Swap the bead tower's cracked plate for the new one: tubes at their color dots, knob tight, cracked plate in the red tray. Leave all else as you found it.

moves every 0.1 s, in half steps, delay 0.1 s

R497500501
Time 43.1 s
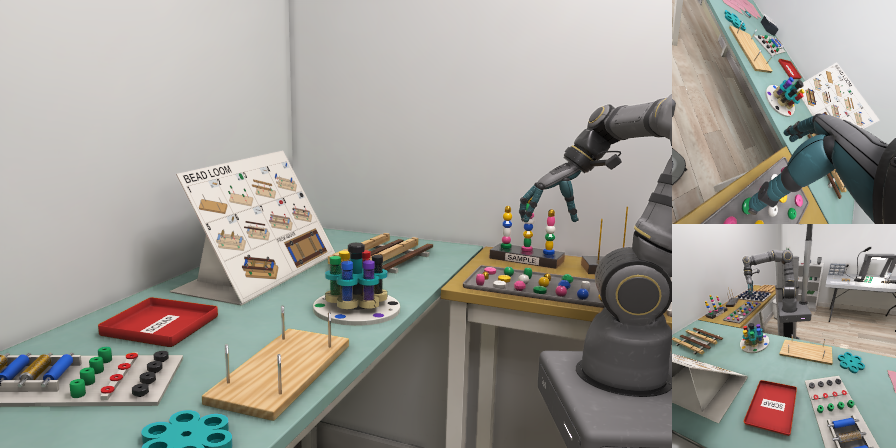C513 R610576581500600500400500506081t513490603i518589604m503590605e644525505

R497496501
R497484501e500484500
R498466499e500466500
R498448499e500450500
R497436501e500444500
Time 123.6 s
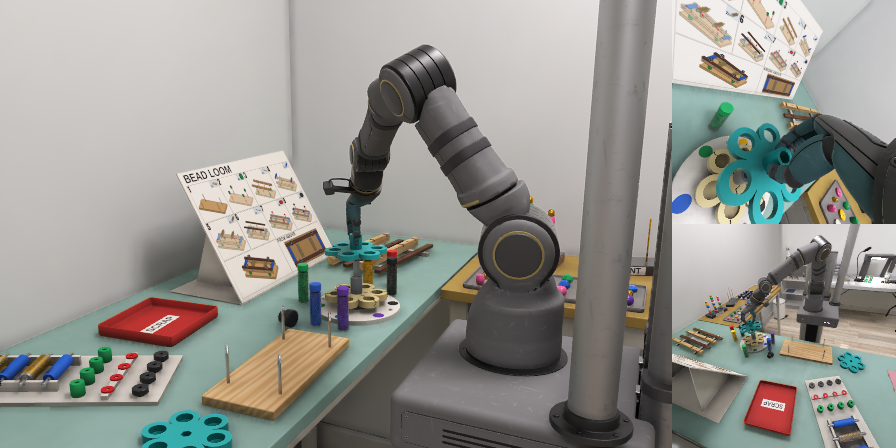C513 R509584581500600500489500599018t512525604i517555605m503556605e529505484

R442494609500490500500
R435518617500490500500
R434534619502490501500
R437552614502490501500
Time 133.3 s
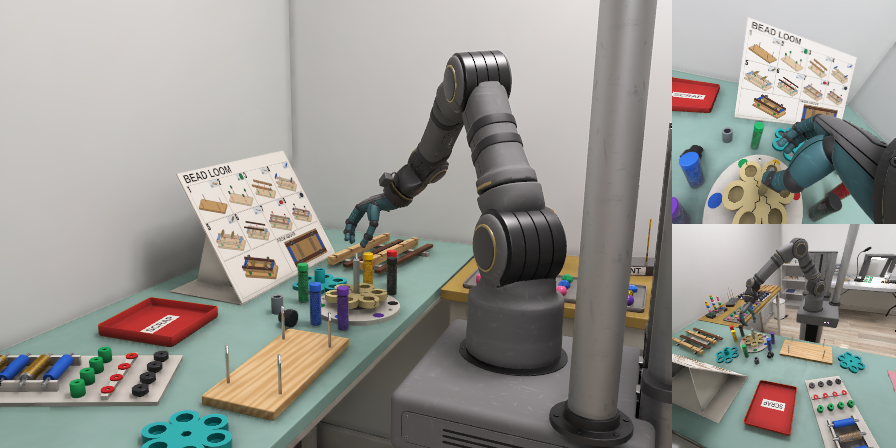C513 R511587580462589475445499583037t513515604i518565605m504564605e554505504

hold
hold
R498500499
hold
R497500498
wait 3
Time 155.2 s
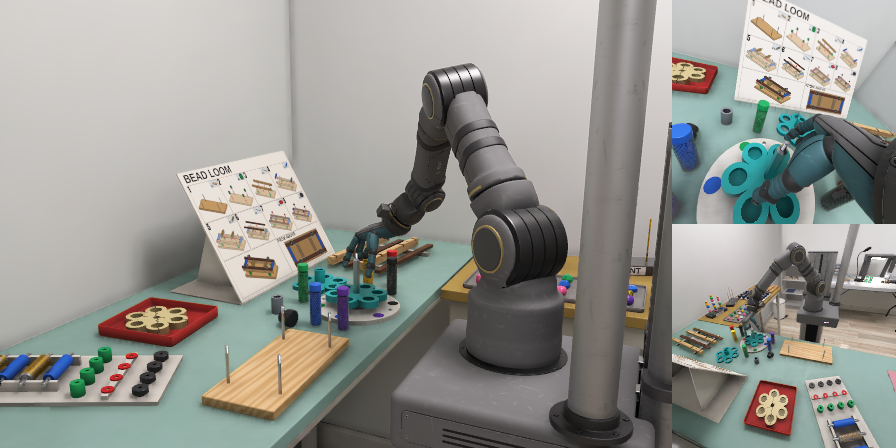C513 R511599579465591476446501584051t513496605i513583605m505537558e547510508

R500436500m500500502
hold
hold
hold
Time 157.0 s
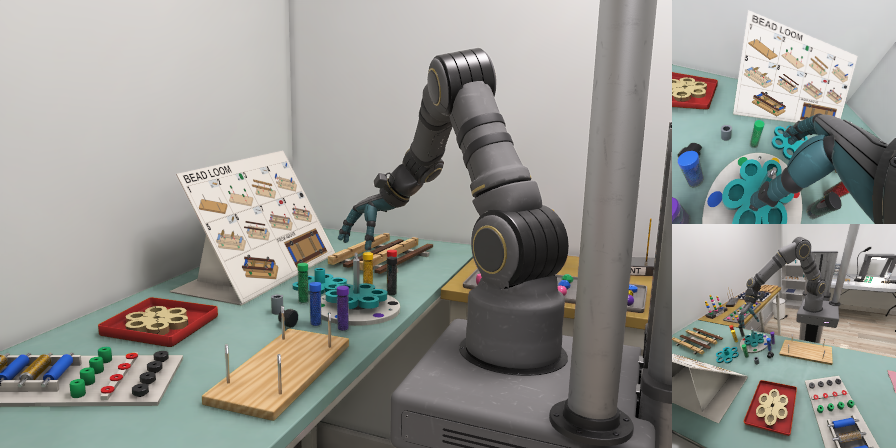C513 R509588579466591478447501585075t513494604i518583605m504580605e547505502

R390526487513516480500t500511500i500489500m500488500e439510473
R384528486513516480500t500511500i500489500m500489500
R384532486512516479500t500505500i500498500m500499500
R386536487513518477500t500511499i500495499m500498499
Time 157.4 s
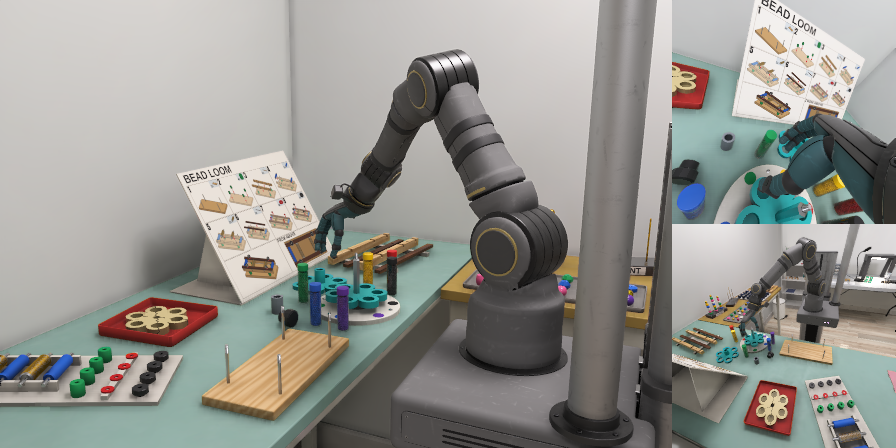C513 R493592577476596487455501589047t513509605i517569605m504568605e538506498

R393548486511518476500t500502500i500497500m500498500
R404564488511516476500t500504500i500496500m500496500
R425572491510516478500t501510498i500491499m500493499
R451572493510516478500t500499500i501500500m500499500
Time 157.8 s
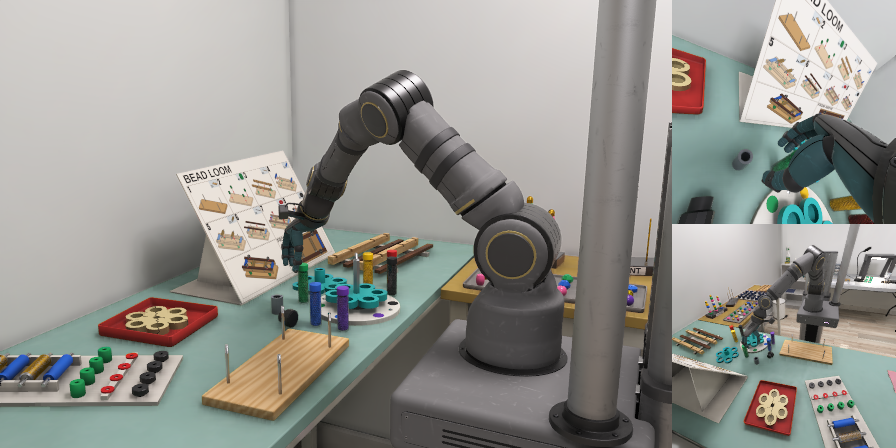C513 R475600576489599494464501593038t513515604i517565605m504566605e520516492

R474556497508514482500i500502500
R489532499
Ri500502500
hold
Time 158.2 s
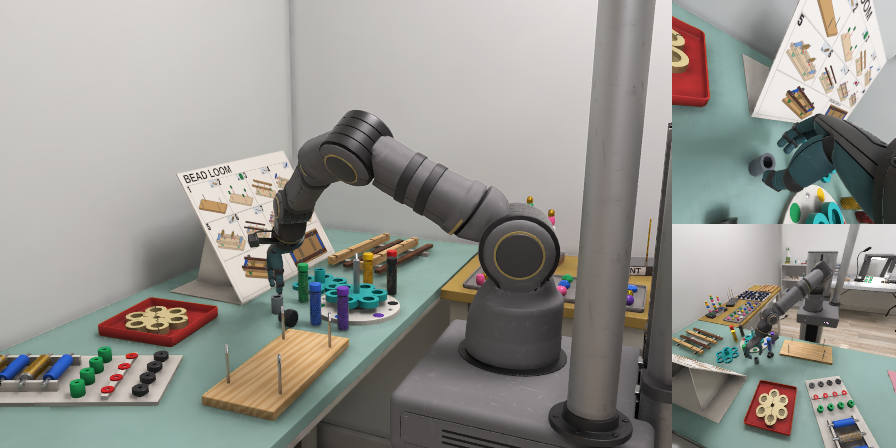C513 R469610575500600499471501596036t513515604i518564605m504564605e508529487

hold
hold
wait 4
R500512500
R497526501
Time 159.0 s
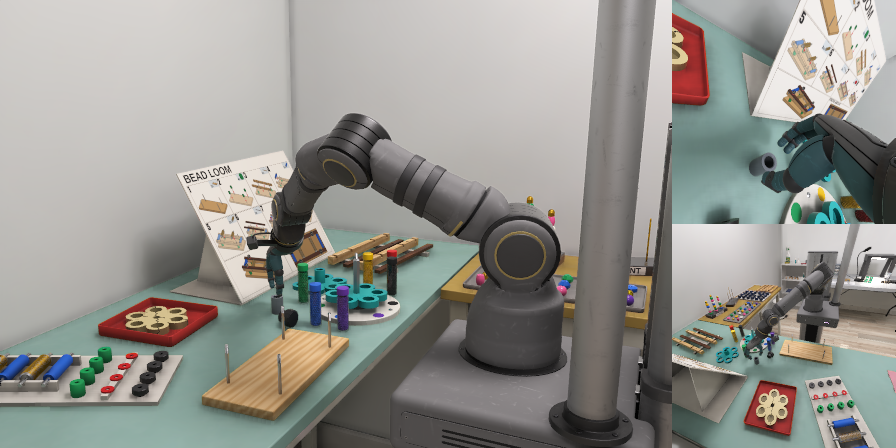C513 R469610575500600500472500596038t513514604i518565605m504564605e508529486

R497534501
R497532501
R500522500
hold
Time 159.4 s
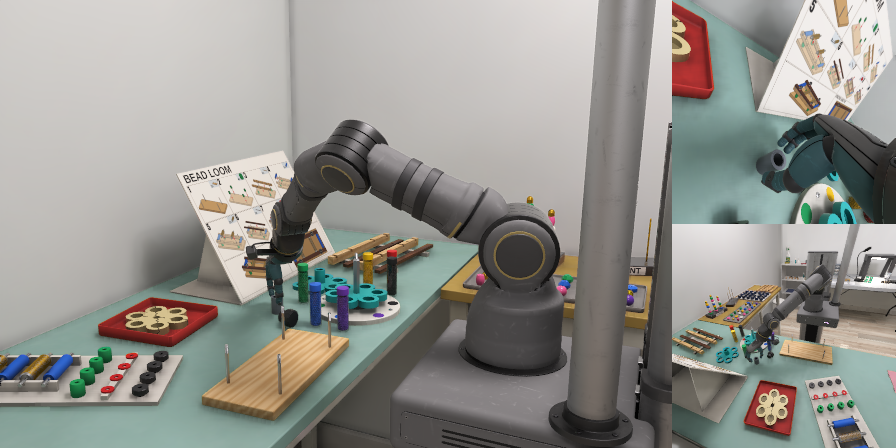C513 R469616575500600500472500596038t513514604i518565605m504564605e507531487

hold
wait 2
Rt500506500i500495500m500494500
Rt500511500i500489500m500489500
Rt500504500i500498500m500499500
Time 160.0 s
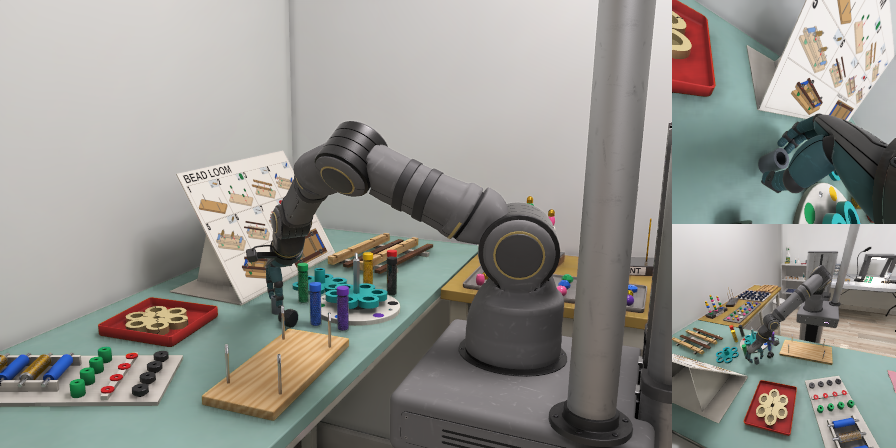C513 R469617575500600500472500596036t513515604i518564605m504564605e507532488

Rt501508498i500496499m500498499
Rt500502500i500497500m500497500
Rt500501500i500498500m500498500
Rt500504499i500496499m500497499
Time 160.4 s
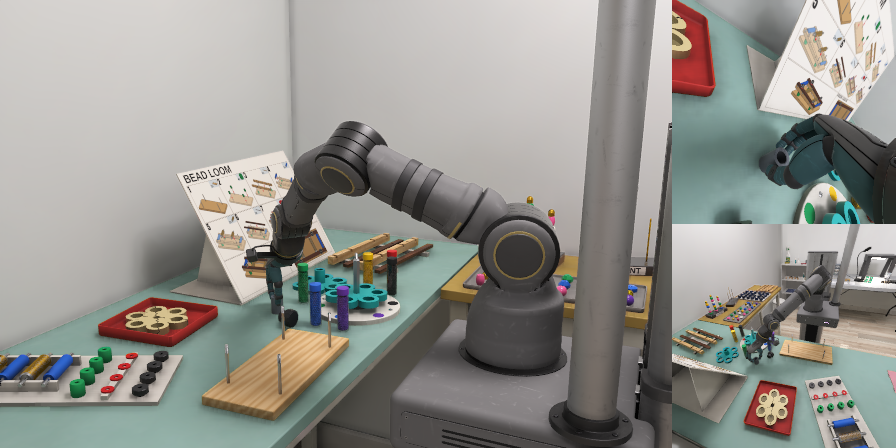C513 R469616575500600500472500596022t513523604i518558605m504558605e507532488

Rt501511497i499494498m500497499
R502494501t501512497m500497499
R502482501i500493499m500496499
R508464502500502500500
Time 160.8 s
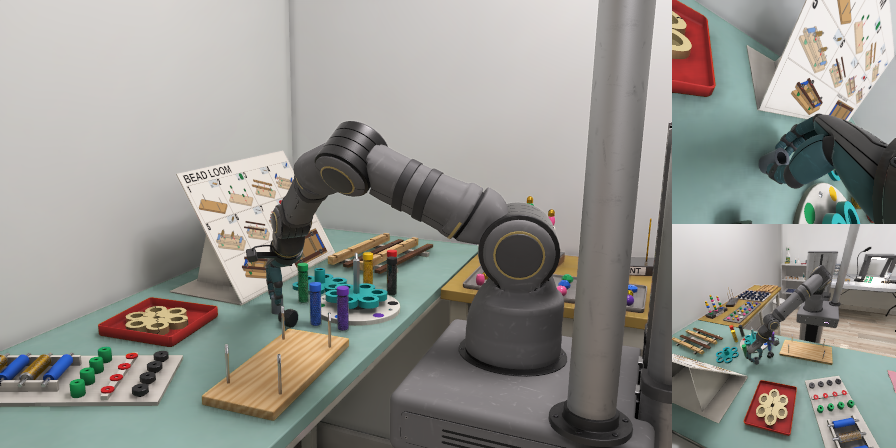C513 R469616575500600500472500596019t513525604i517556604m504557605e507532488

R521444503500506500500t501510497i500492498
R544428506500508500500t501511497m500495499
R569418508500510500500i499492498e529444477
R590416511500510500500
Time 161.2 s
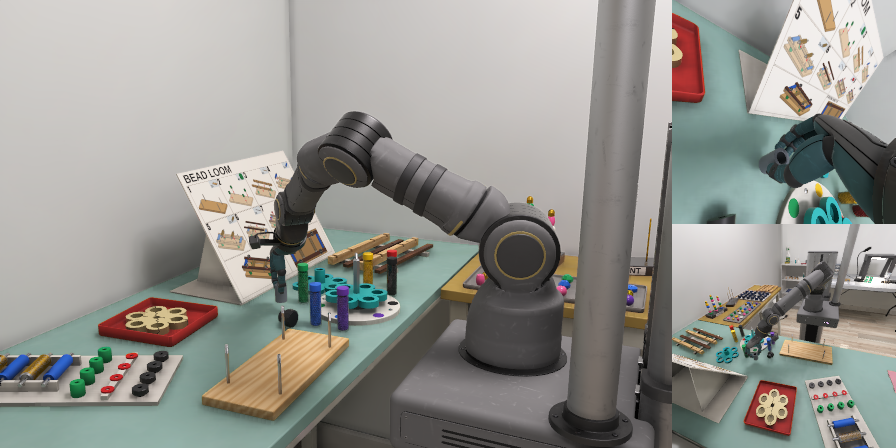C513 R472609575500600500474500597018t513525604i518555605m503556605e509527486

R602418511500510500500
R608420512500510500500
R609422510501510498500
R608428512499510497500
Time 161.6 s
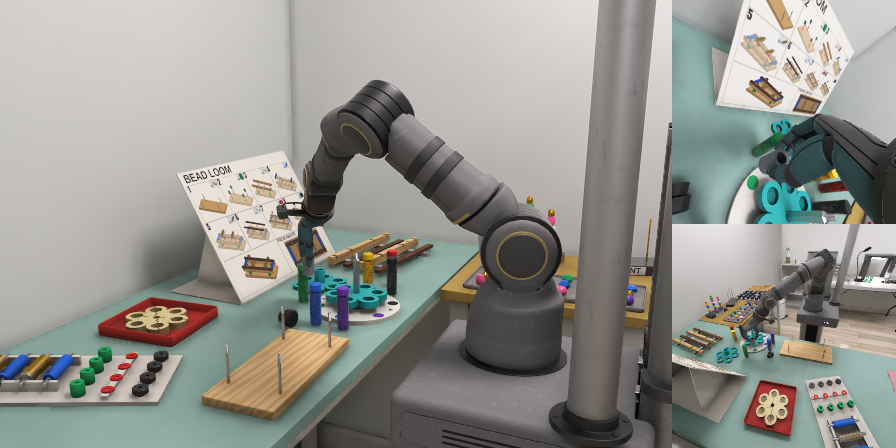C513 R488594577499600500479500598018t513525604i518555605m503556605e516516483

R604438510498510499500
R588458510498510499500
R567484507500510500500
R541500504500508500500
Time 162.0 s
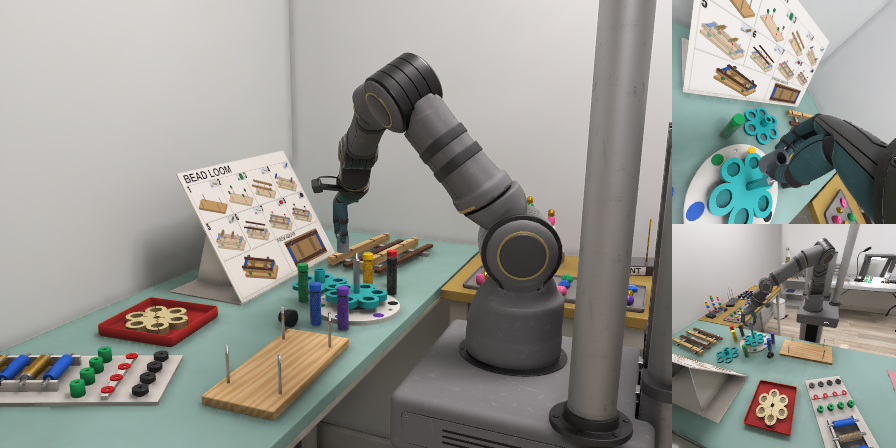C513 R505584579500600500485500599018t513525604i518555605m503556605e525508482

R521506503
hold
hold
hold
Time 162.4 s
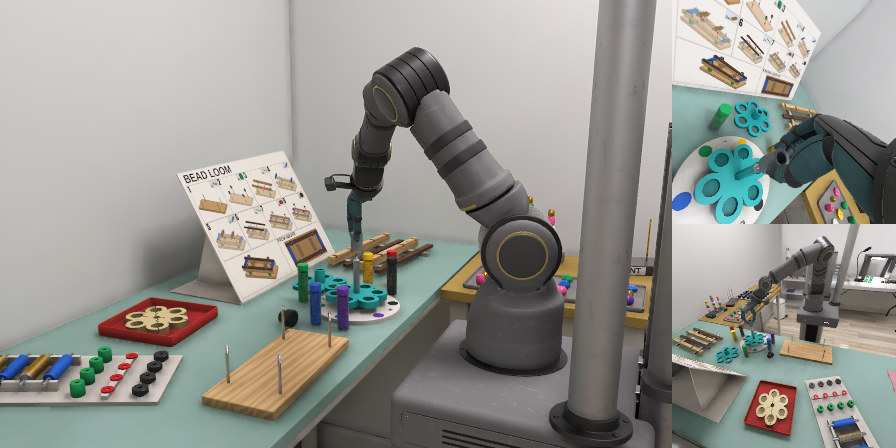C513 R510584579500600500489500599018t513525604i518555605m503556605e527507482

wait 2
R499510502
R499524502
R499536502
R497546501
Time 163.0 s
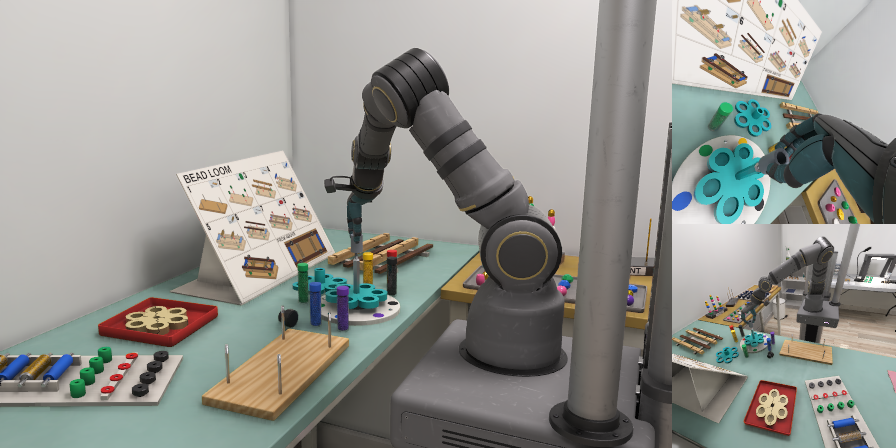C513 R510585579500600500489500599018t513525604i518555605m503556605e526507482

R499558502
R500570500
R500580500
R500582500
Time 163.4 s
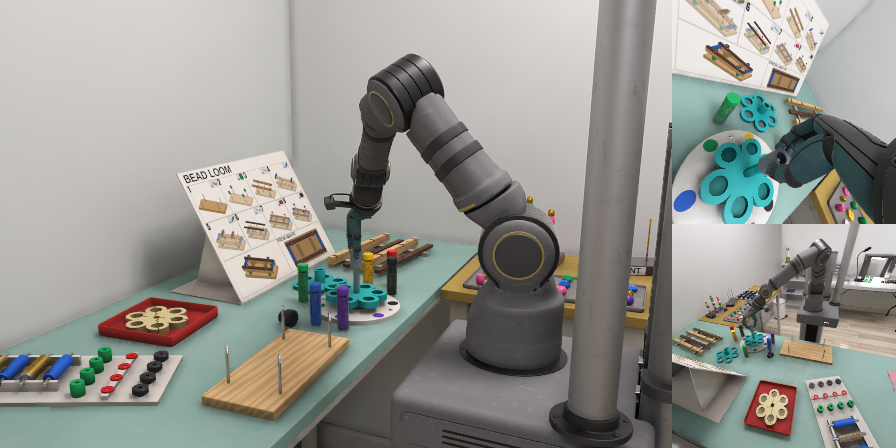C513 R510594579500600500489500599018t513525604i518555605m503556605e525509486

R499566502
R499544502t500512496i500493498
R500522500
hold
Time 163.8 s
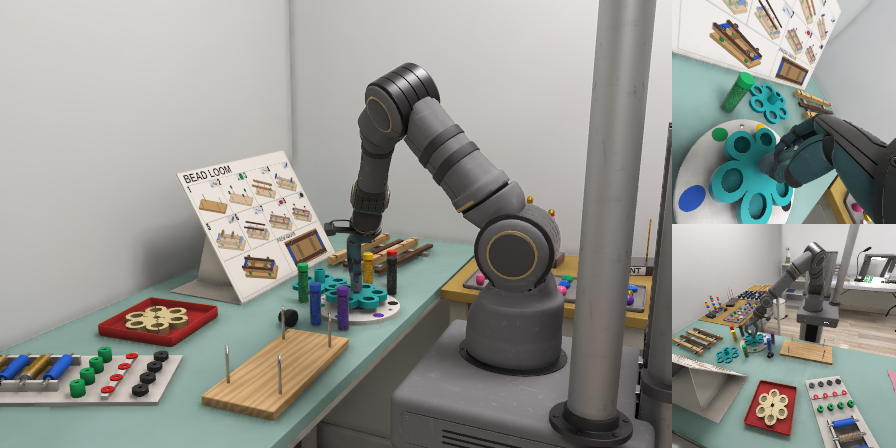C513 R510606579500600500489500599018t513524604i518555605m503555605e525512492

hold
hold
Rt500509498i499495499
Rt500503500i500498500m500499500
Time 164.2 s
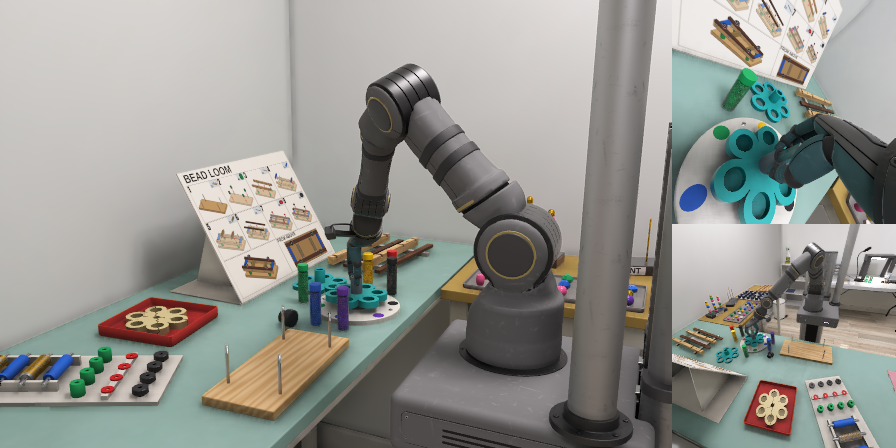C513 R510607579500600500489500599018t513525604i518555605m503556605e525512493

Rt500499500i500501500m500501500
Rt500499500i500501500m500502500
R499490502t500499500i500502500m500502500
R499476502t500498500i500503500m500503500
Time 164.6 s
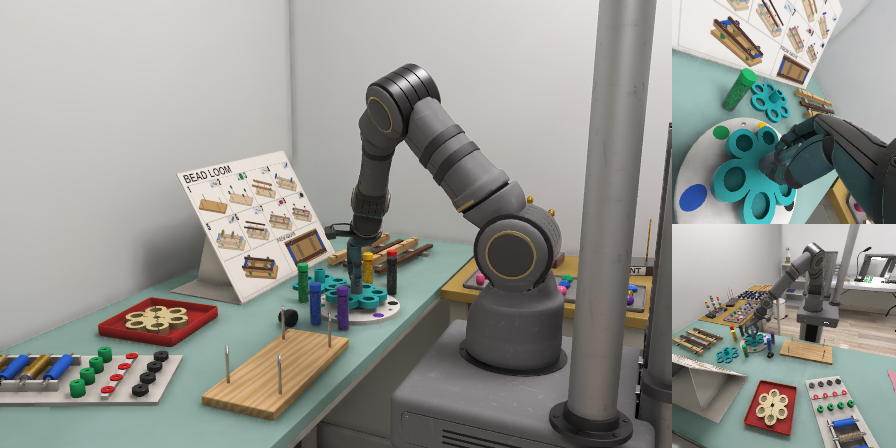C513 R510607579500600500489500599022t512522604i518556605m503557605e525512493

R499454502t500494500i500506500m500506500
R500438500t501491500i500507500m500507500
R500424500t501493500e494488458
R497418505t500496500e494490462
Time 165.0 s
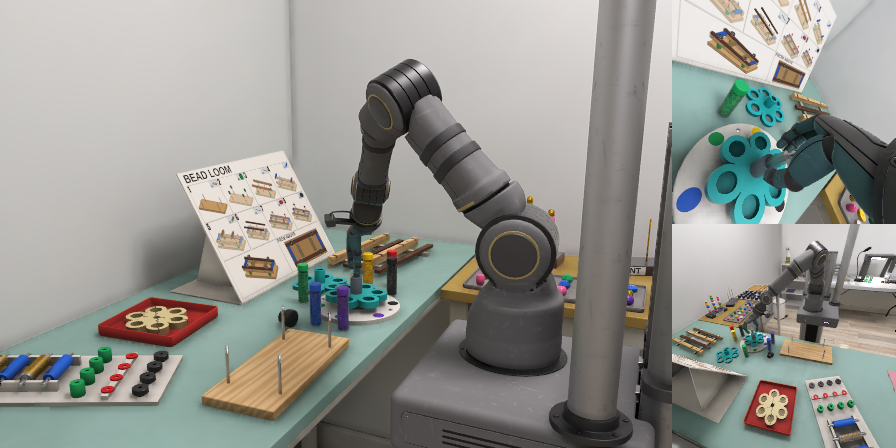C513 R510600579500600500489500599034t513516604i518562605m503563605e525510489

R484426528500496500500e490502490
R471446557501494498500e486520524
R457490586501490498500e478546561
R447532599500490500500
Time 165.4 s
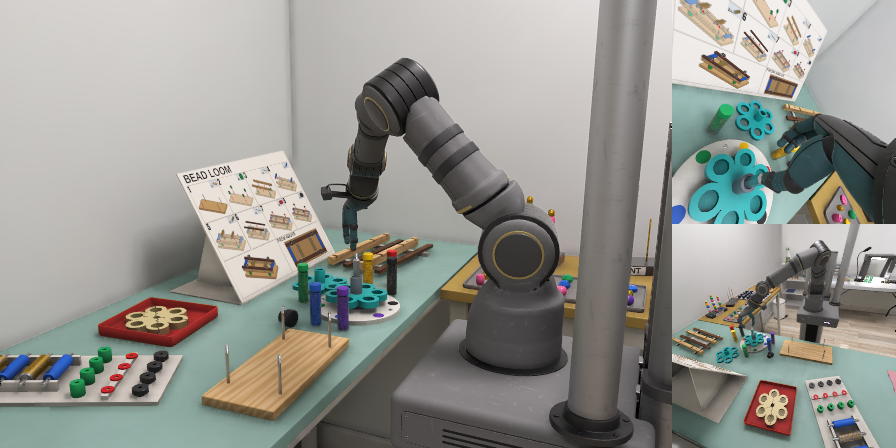C513 R507588585500600500486500599038t513514604i518564605m503565606e524510486

R444562604500488500500
R444576604500488500500
R446582605502488501500
R448582602501488503500
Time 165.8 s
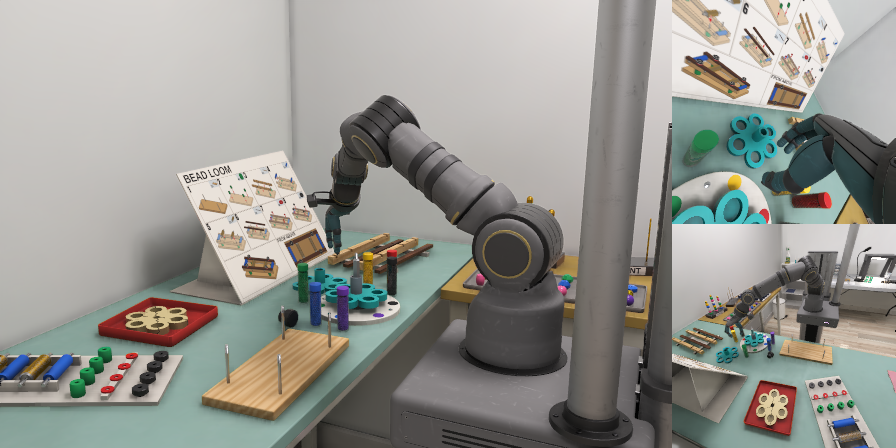C513 R498597602501600500480500598038t513514604i518564605m503565606e519523502

R454572587501488503500
R464558569501488503500
R477536542
hold
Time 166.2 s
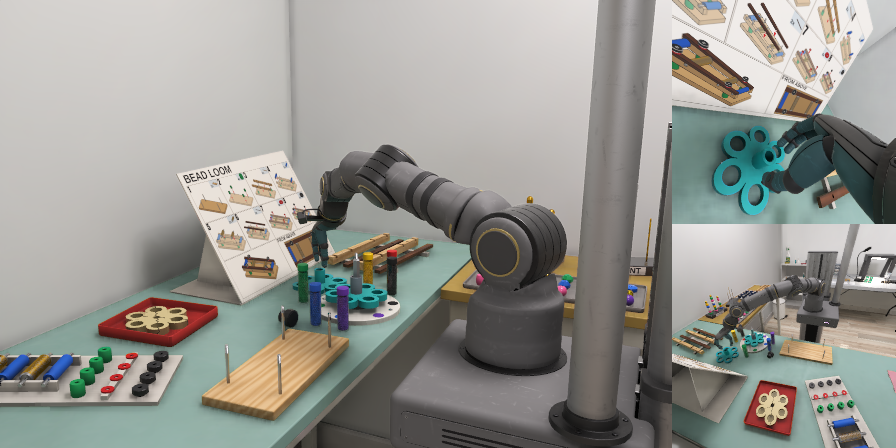C513 R491609616501600500473501596038t513514604i518564605m503565606e522544517

hold
hold
hold
hold
R500512500
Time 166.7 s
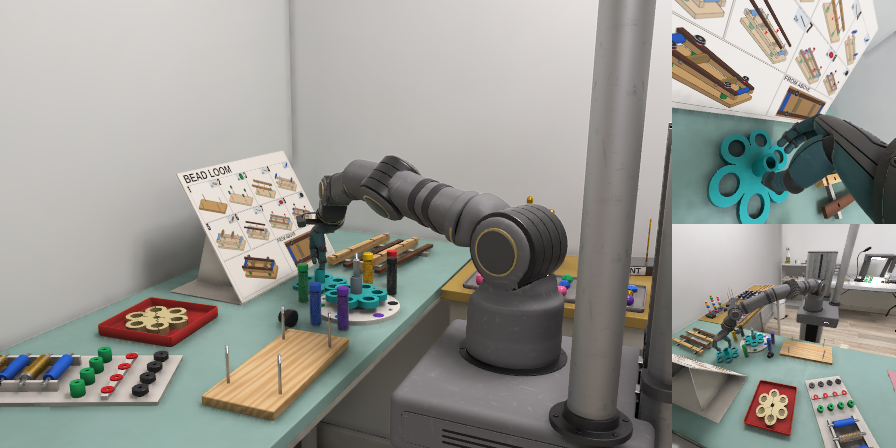C513 R490610618500600500472500596038t513514604i518564605m503565606e524549520

R500526500
R500534500
R500532500
R500522500
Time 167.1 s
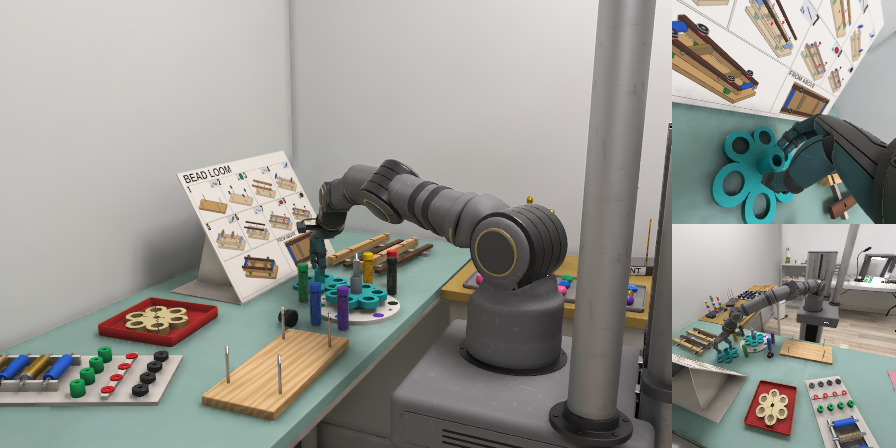C513 R490614618500600500472500596038t513514604i518564605m503565606e524550520

hold
hold
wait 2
Rt500506500i500494500m500494500
Rt500511500i500489500m500488500
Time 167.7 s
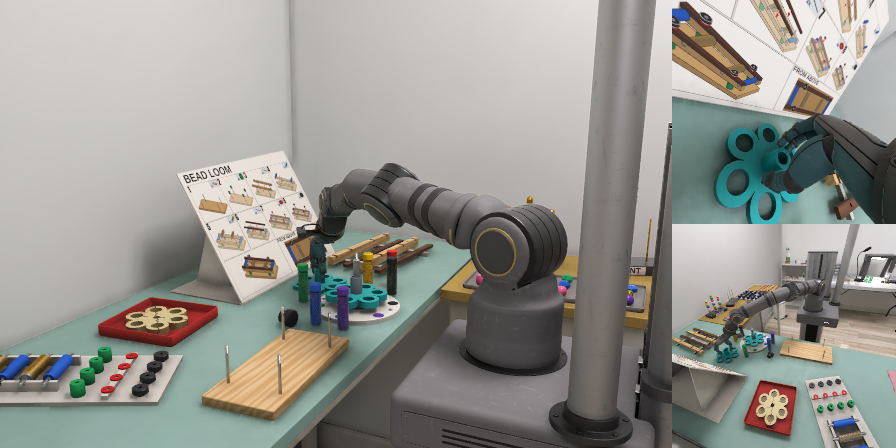C513 R490616618500600500472500596038t513514604i518564605m503565606e524552521

Rt500504500i500498500m500498500
Rt501509499i499495499m500497499
Rt500502500i500496500m500496500
Rt500503500i500495500
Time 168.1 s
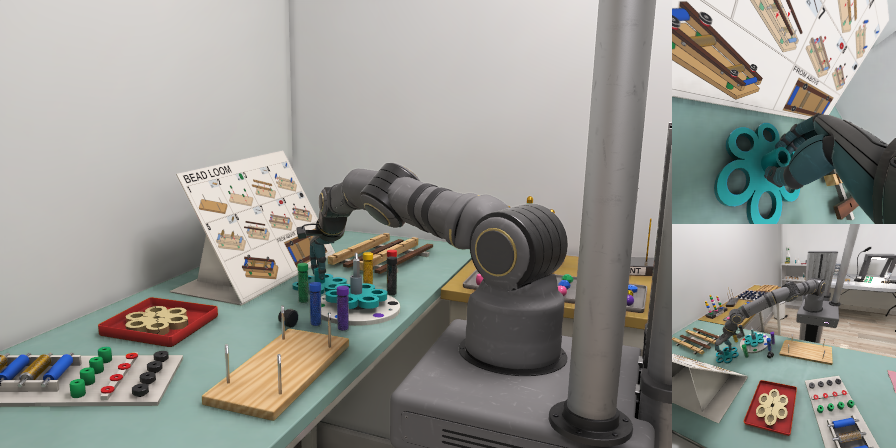C513 R490616618500600500472500596025t513521604i518558605m503559605e524552521

Rt500499500i500500499m501500500
Rt501506499i500498499m500501499
Rt501513496i499494498m500499498
Rt501514496i499493498m500497498
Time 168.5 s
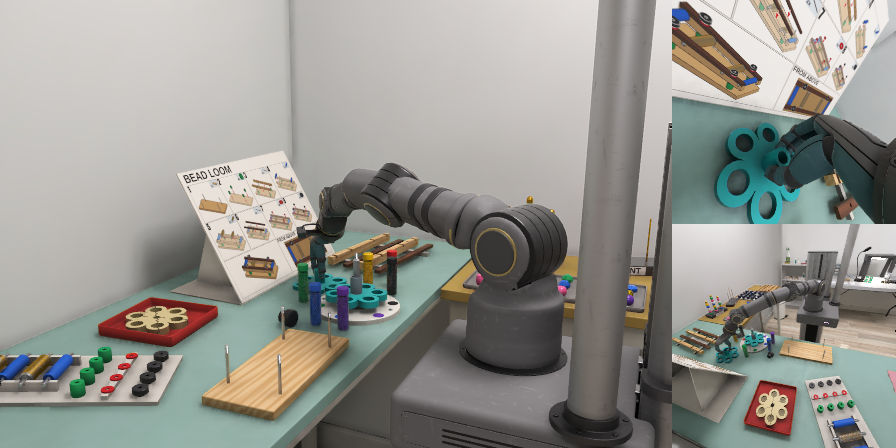C513 R490616618500600500472500596021t513522604i518556605m504556605e524552521

R500494500i499491498m500495499
R500482500
R501462498t501509498i500492498m500496499
R501436498500504500500t501508498
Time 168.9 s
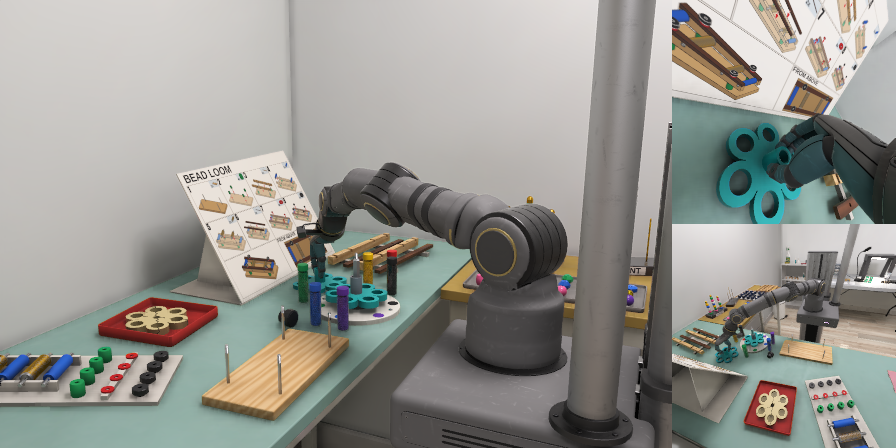C513 R490616618500600500472500596018t513525604i517556605m503556605e524551521

R503412490500508500500
R511394476500512500500t501509498i500493498m501497499
R523390455500512500500
R535398433500512500500t501511497i499492498e474390419
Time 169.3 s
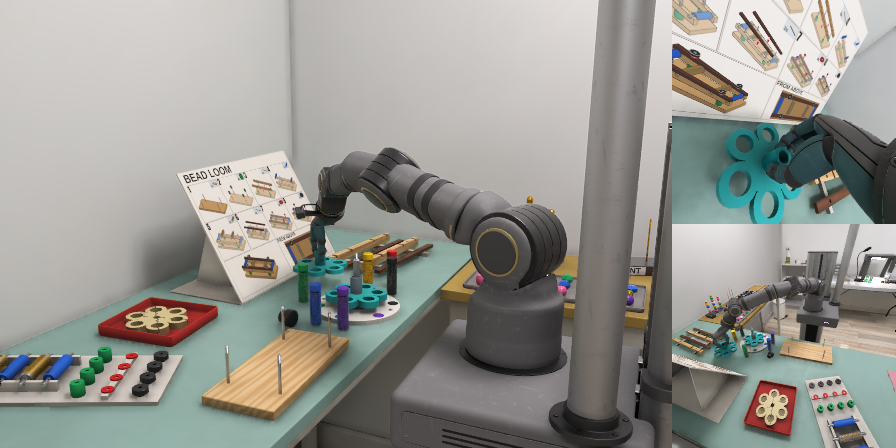C513 R490603616500600500476500597018t513524604i518555605m503555605e523543518

R545414415498512499500t501513496m500496499
R552428403498512499500t502515495i499491497
R556436396498512499500
R557442392498512499500i500489497m500494498
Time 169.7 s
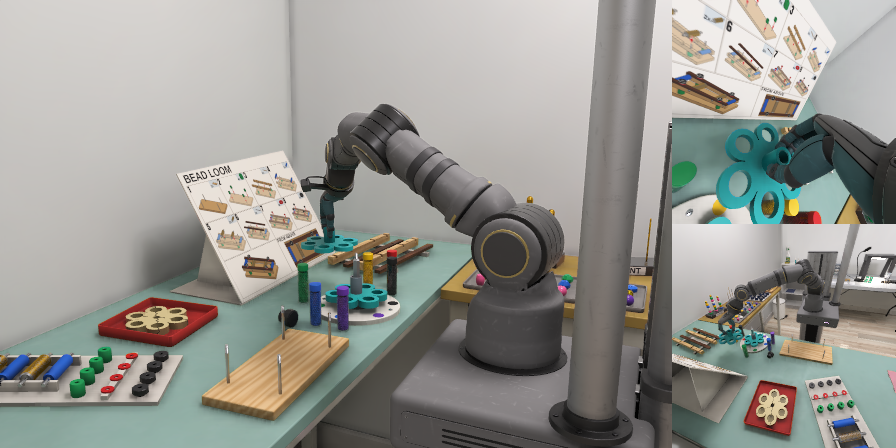C513 R497587604500600501483499598018t513525604i518555605m503556605e520525503

R559458393498512499500
R556480399498512499500
R545506420498512499500
R529526448498512499500
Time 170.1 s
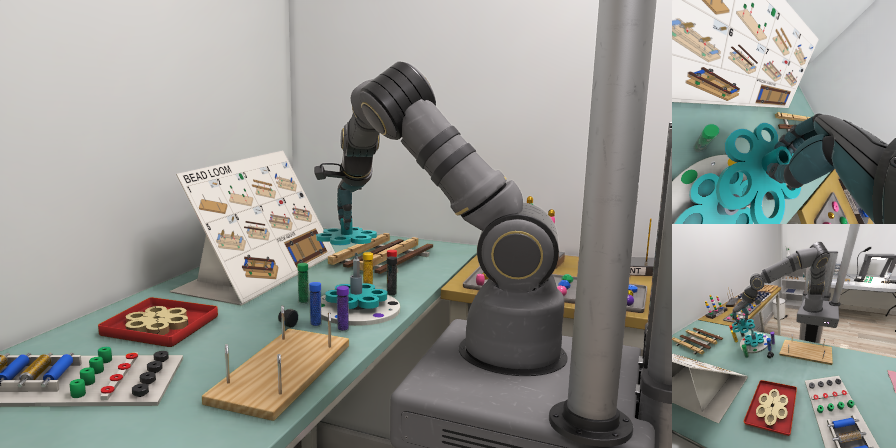C513 R506579586499600501490499599017t513525604i518555605m503555605e523510486

R515530474498510499500
R505522491t501510498i499493498m501497499
R501510498499504497500
R500502500
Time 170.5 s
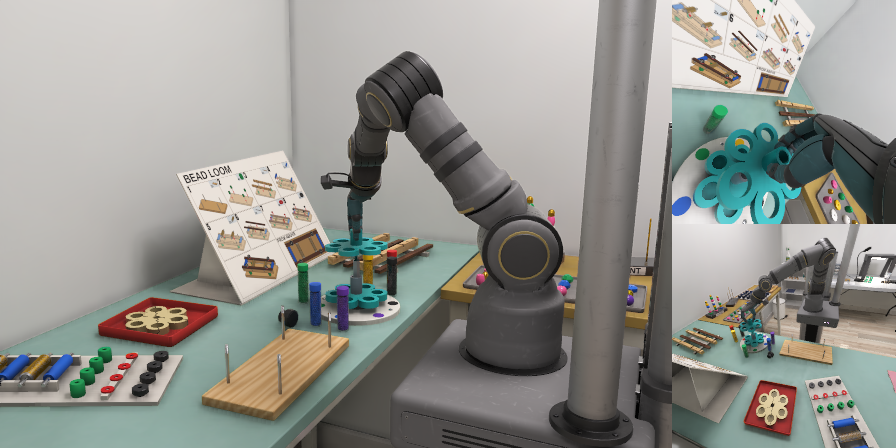C513 R510583579499600500495500600018t513525604i518555605m503555605e524508481

hold
hold
R500500500501510503500
R500504500503518504500
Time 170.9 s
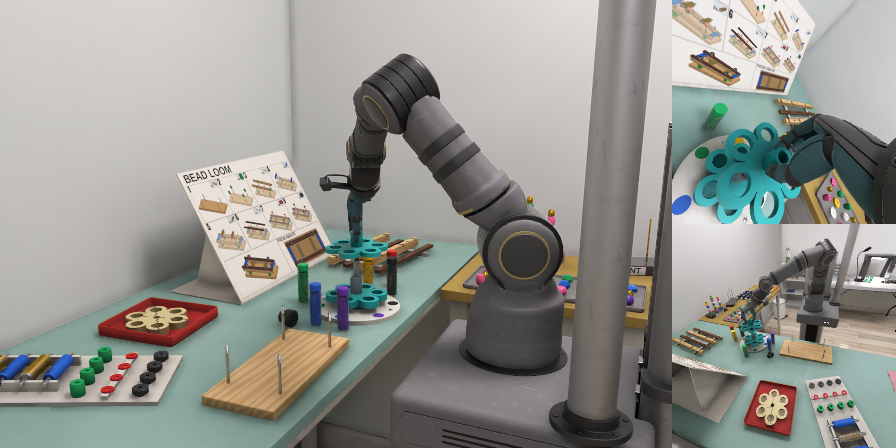C513 R510584579500600500496500600018t513524604i518555605m504555605e523509481

R500510500501518503500
R500518500
R500528500
R500540500
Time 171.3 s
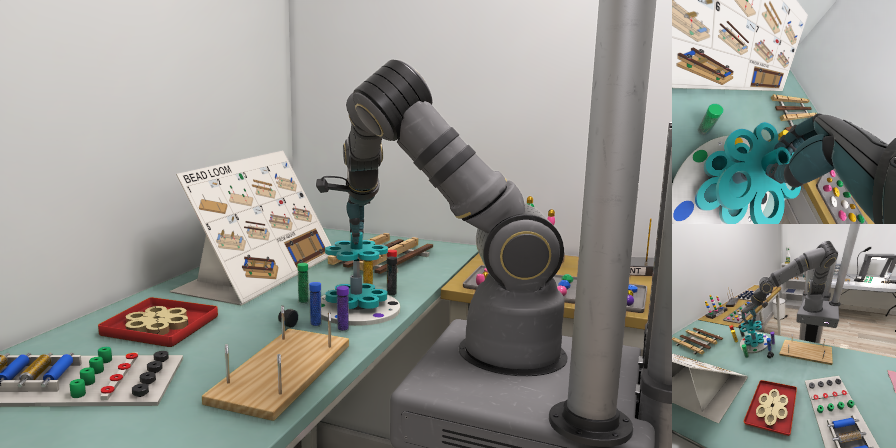C513 R510585579499600501505499600018t513524604i518555605m504555605e520511480

R500552500
R502560501
R500552500
R500538500
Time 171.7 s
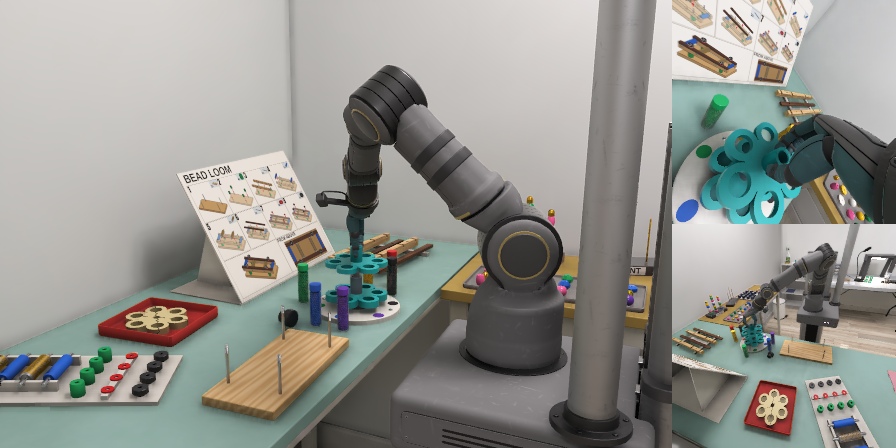C513 R510593579499600501505500600018t513524604i518555605m504555605e519513482

R500520500
hold
hold
hold
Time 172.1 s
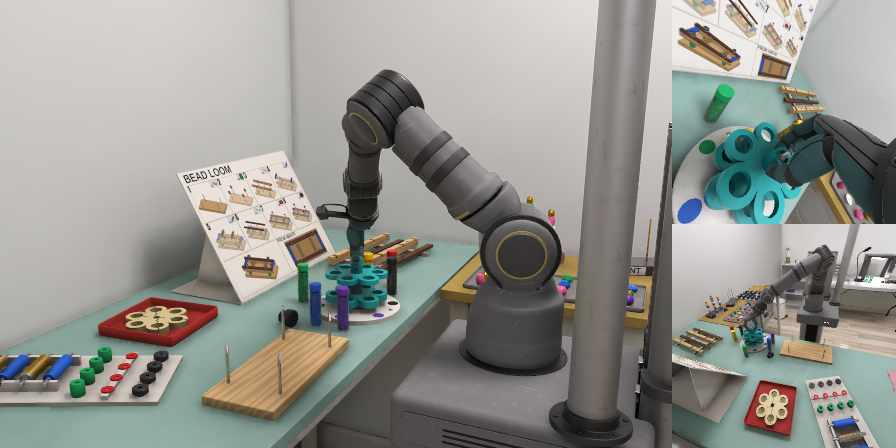C513 R510598579499600501505499600018t513524604i518555605m504555605e518514484

Rt501506499i499496499m500498500
Rt500499500i500499500m500499500
Ri500501500m500501500
Rt500498500i500502500m500502500
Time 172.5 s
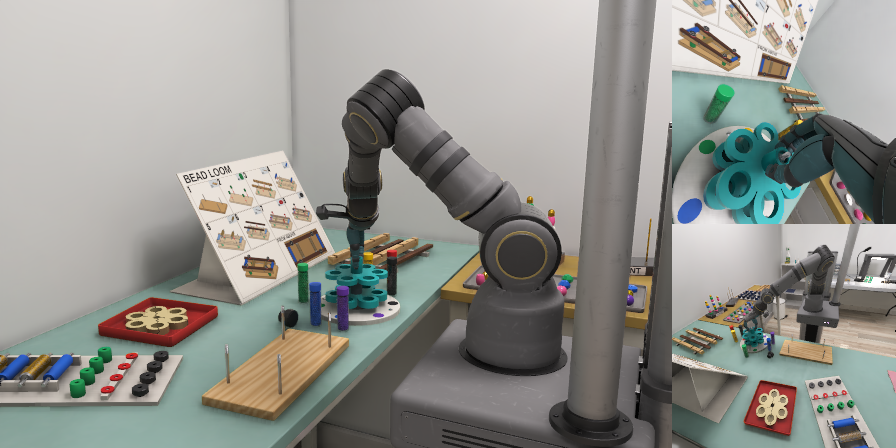C513 R510598579499600501505499600020t513523605i518555605m504556606e518514484

R500492500t500498500i500502500m500503500
R500480500t500497500i500503500m500503500
R499462502t500494500i500506500m500506500
R494450503
R471460511500496500500e490506492
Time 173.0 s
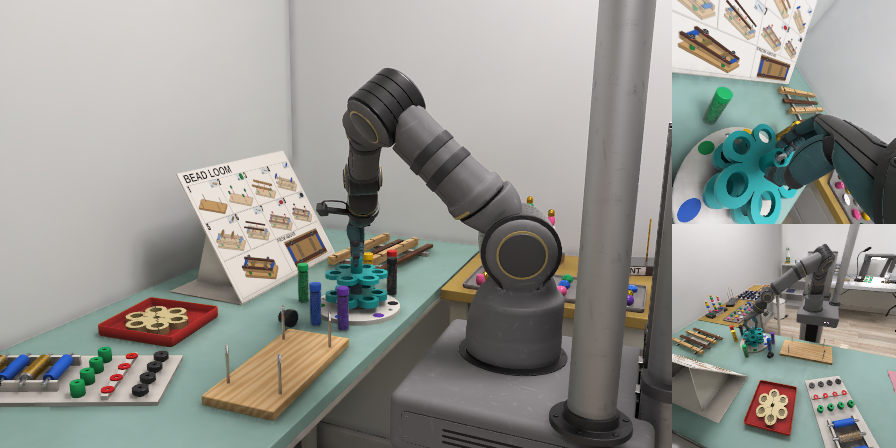C513 R510595579499600501505500600027t513520605i518559606m504560606e519513483

R443480521500490500500e478524506
R417506530501486498500e468540521
R405520534500486500500e466550532
R401528534500486500500
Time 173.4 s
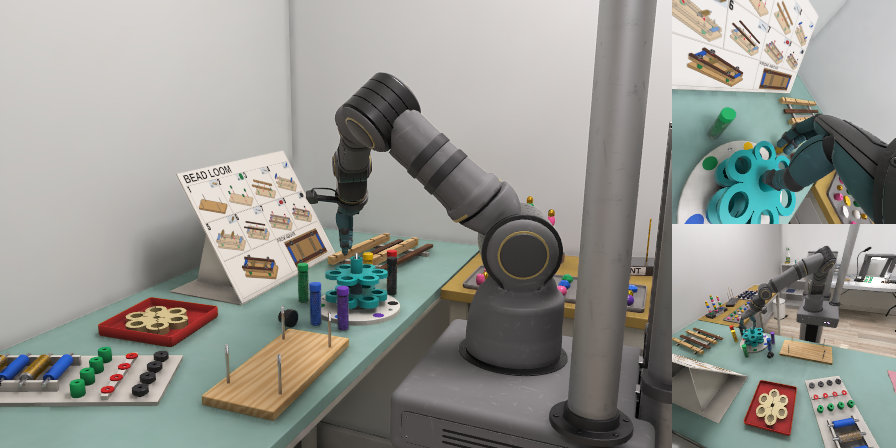C513 R503591582499600501501499600034t512516605i518563606m504563606e516516483

R404530533500486500500
R416526529500486500500
R433522522500486500500
R458512513
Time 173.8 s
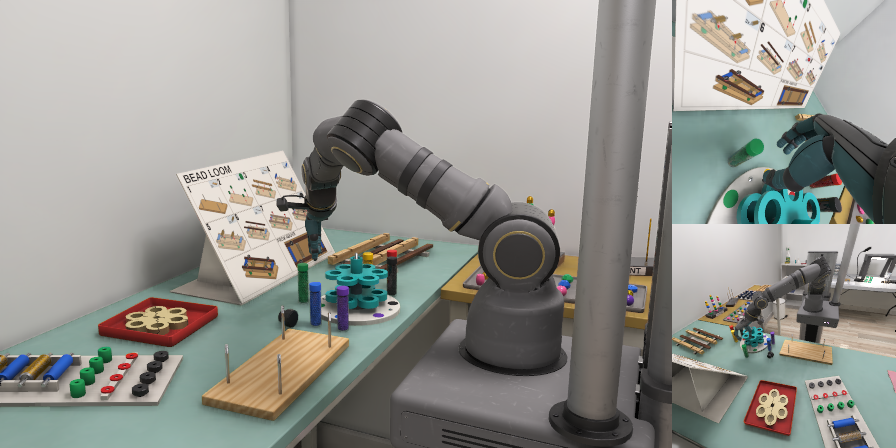C513 R487596587500600500493500600035t512516605i518563606m504563606e511525489

hold
hold
hold
hold
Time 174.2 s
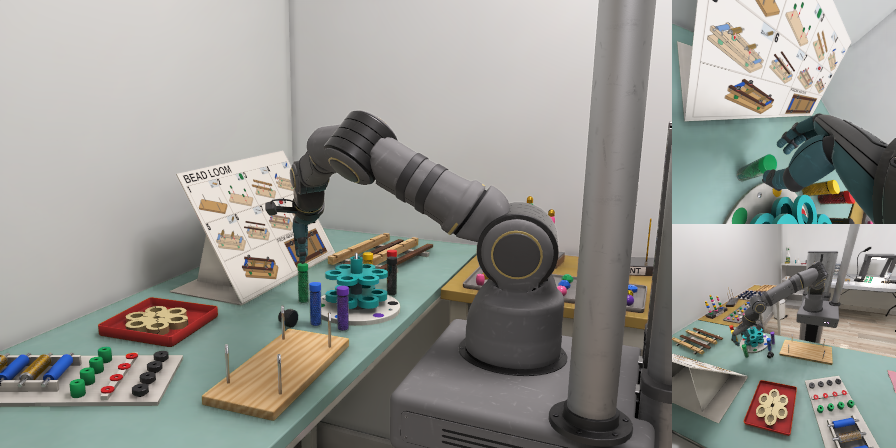C513 R481597589500600500489500599035t512516605i518563606m504563606e510528491

R499512502
R501526503
R502534501
R502534501
hold
